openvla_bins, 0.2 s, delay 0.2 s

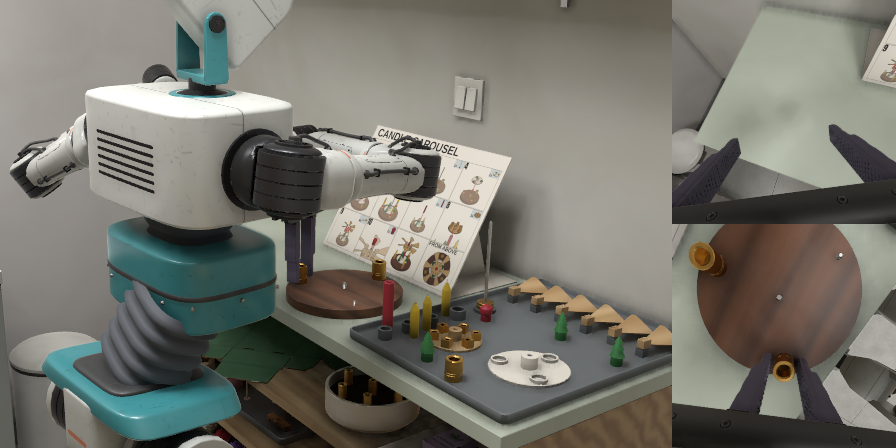R -70 95 1754, -2 96 28, -51 23 -83, 37. L -295 -99 1981, 23 71 66, 88 15 -46, 128. Base. Camera 618, 2 -96 -28

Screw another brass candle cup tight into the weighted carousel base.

128 128 128 129 51 106 75 128 128 128 128 128 128 255 128 128 128
